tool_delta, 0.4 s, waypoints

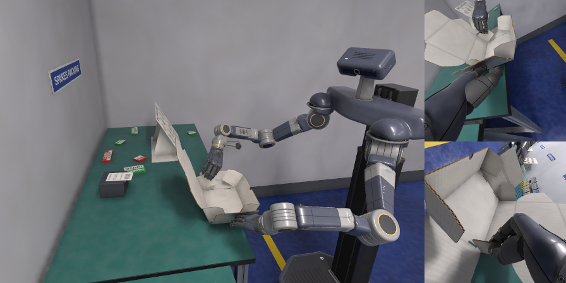R -1 660 1174, -39 92 -6, 10 -3 -99, 0, tips 14 37 124, 20 49 125, 4 52 125, -12 53 121, -27 49 109. L 158 668 755, 2 99 11, 50 8 -86, 46, tips 52 -88 74, 27 -144 97, 4 -153 102, -17 -144 98, -38 -123 85. Base. Camera 1552, 0 38 93, 100 -1 0

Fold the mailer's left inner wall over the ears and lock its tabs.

R514499505499493500500t505519493i499484493m500498499r500499500l499501500 L481450471490492518503t500500498i500494491m500500500r500500501l500500500 B500500500
